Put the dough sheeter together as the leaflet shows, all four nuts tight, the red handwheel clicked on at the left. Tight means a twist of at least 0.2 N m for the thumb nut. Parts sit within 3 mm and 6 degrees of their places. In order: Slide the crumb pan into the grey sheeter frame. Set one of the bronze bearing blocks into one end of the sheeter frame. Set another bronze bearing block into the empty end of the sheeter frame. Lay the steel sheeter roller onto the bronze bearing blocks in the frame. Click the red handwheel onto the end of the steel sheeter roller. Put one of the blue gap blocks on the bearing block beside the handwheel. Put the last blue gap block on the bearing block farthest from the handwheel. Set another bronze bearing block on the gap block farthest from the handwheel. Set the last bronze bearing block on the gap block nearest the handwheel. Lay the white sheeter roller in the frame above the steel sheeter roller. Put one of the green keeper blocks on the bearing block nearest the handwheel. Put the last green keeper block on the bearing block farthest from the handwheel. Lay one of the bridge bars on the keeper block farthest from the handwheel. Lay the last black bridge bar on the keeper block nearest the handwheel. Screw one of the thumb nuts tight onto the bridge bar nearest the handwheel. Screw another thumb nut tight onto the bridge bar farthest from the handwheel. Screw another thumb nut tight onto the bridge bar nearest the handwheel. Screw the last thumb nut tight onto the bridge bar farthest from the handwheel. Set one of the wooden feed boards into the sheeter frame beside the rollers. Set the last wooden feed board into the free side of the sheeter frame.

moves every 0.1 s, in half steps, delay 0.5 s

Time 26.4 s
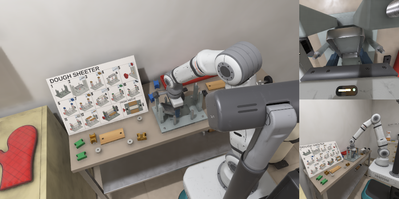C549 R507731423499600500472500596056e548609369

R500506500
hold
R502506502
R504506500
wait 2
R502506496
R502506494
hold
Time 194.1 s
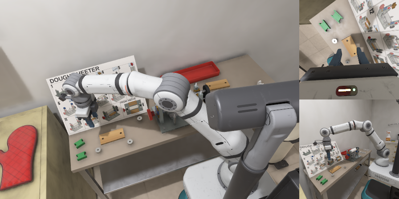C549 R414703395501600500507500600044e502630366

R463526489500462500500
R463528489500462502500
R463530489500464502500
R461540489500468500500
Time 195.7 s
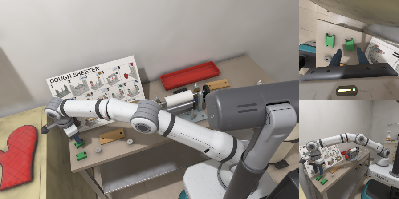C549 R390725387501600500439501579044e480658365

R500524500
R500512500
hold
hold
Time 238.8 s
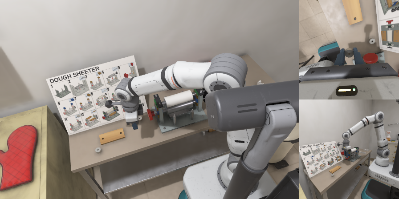C549 R463708393499600500490500600025e539609357

R563508541502474498500
R538530527502484498500
R513534511
R502522502500500500500
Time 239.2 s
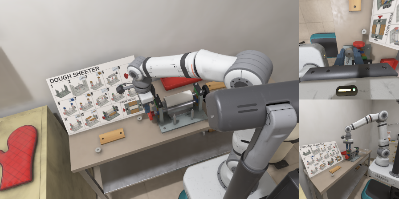C549 R479692404499600499460500591025e554605353

hold
hold
hold
R498500500
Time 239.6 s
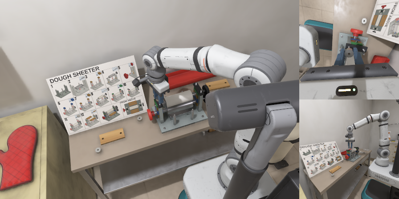C549 R490694411500600500445500584025e556605353

R498504498
R496506496
R496508496
R498508498
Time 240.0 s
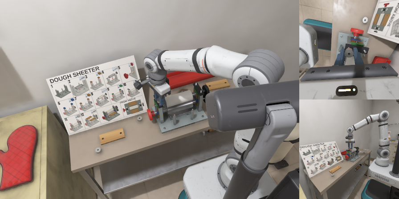C549 R490696411500600500446500584025e556605354

R500510500
R498512500498500500500
R498514500
R498510500
R500500500500500500500
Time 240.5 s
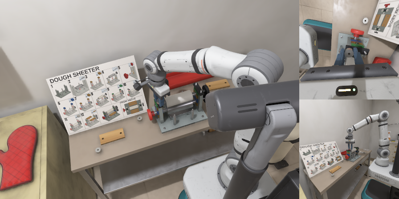C549 R489697411500600500446500584025e555605354

R498500500
hold
hold
hold
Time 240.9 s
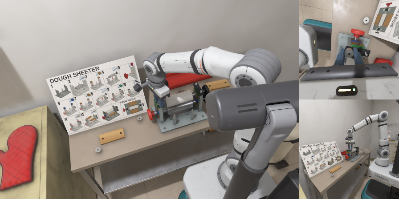C549 R490699411500600499446501584025e554605355

hold
R498500498500544500500
R498500498500588500500
R498500498500606500500
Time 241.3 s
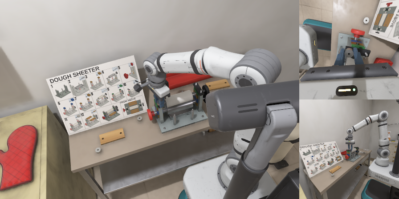C549 R490699411500600499446501584025e554605355

R498500498500608500500
R498500498500608500500
R498500498500606500500
R498500498500606500500
R498498498500608500500
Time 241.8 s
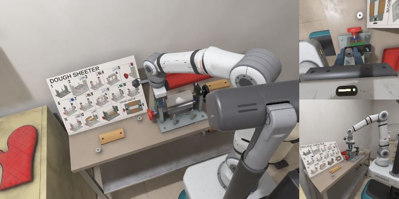C549 R490699411500600499485501599025e554605355

R498498498500608500500
R496498496500608500500
R496498496498608500500
R496498496498608500500
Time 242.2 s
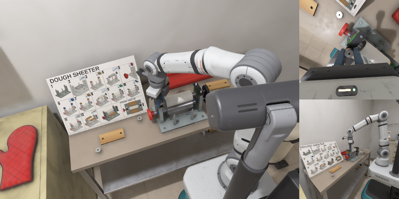C549 R490699411500600500560500580025e554605355

R496498496500608500500
R496498496500608500500
R496498496498608500500
R496498496498608500500
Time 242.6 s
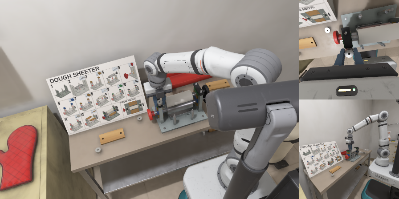C549 R490699411500600500599500512025e554605354

R496498498500606500500
R494498498500606500500
R494498498500608502500
R494498498500600502500
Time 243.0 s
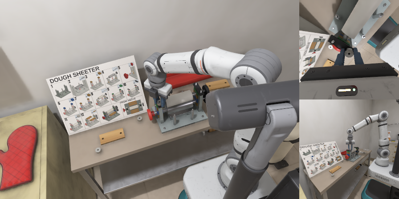C549 R490699411500600500577500437025e554605354

R494498498500564502500
hold
hold
hold
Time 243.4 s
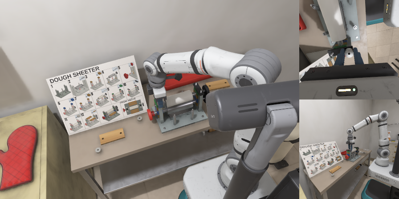C549 R490699411501600500508500400025e554605355

R498500500500500500500
hold
hold
hold
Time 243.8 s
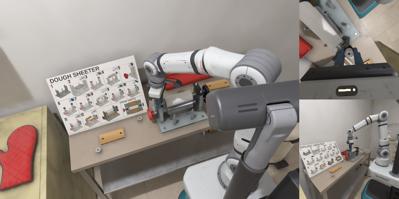C549 R490699411501600499471500404025e554605355

R500500500
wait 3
R500500500500500500510
R500500500500500500508
hold
hold
R500500500500490500500
R498498500500450502500
R496498498500410502500
R496498498500392500500
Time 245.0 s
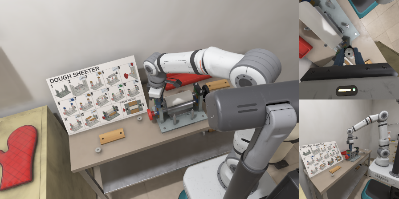C549 R490699411500600499471500404032e554605355

R498500500500390500500
R500500500500390500500
R502500500500390500500
R500500500500390500500
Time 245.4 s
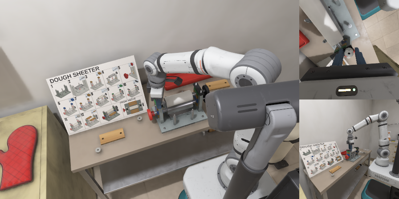C549 R489699411500600499506499400033e554605354

R500500500500390500500
R500500500500390500500
R500498500500388500500
R500500500500388500500
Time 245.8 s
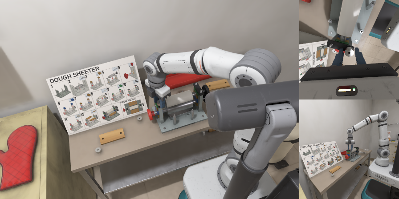C549 R489699411500600499578500437033e554605355

R500500500500390500500
R500500500500390500500
R500500500500390500500
R500500500500390500500
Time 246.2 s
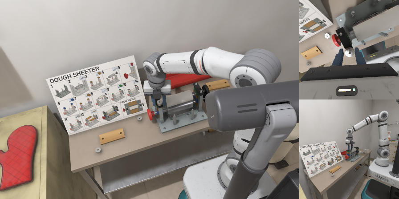C549 R489699411500600500600500505033e554605355

R500500500500390500500
R500498500500390500500
R500498500500390500500
R500500500500390500500
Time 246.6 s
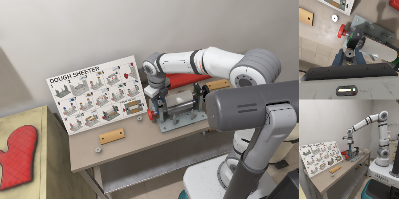C549 R489699411500600499563500578033e554605355

R500500500500388500500
R500500500500388500500
R500500500500390502500
R500500500500390502500
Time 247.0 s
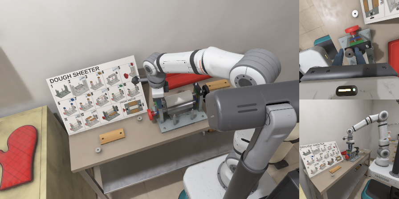C549 R489699411500600499485501599033e554605355

R502500500500390500500
R500500500502390500500
R500500500500400500500
R500498498500440500500
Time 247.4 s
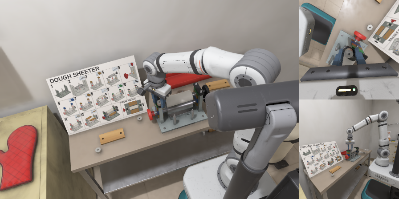C549 R489699411500600499416501554033e554605355

hold
hold
R500500500500500500467
hold
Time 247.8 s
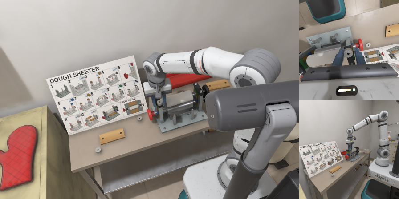C549 R489699411500600499403500476033e554605355

hold
hold
hold
hold
hold
